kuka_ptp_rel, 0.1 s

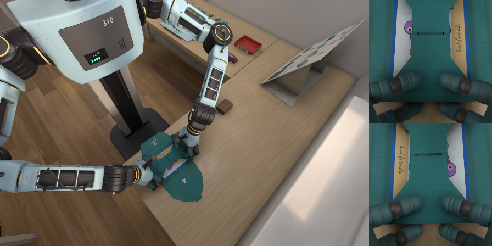R joints 67 48 -94 97 92 -50 44, 459 -109 10, 2 47 -88, 100 -4 0, 18, tips 19 -17 109, 19 17 109, -19 17 109, -19 -17 110. L joints 65 33 -91 89 -92 53 -132, 463 23 9, -2 -47 -88, -100 5 0, 18, tips 19 17 109, 19 -17 109, -19 -17 109, -19 17 109. Torso joints 663. Base. Camera 658 -131 694, -37 33 -87, 66 75 0

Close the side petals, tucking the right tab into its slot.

R: GRIP(18.7)
L: PTP_REL {A1 0.04, A2 -0.06, A3 -0.02, A4 0.06, A5 -0.07, A6 0.01, A7 0.15}
L: GRIP(18.8)
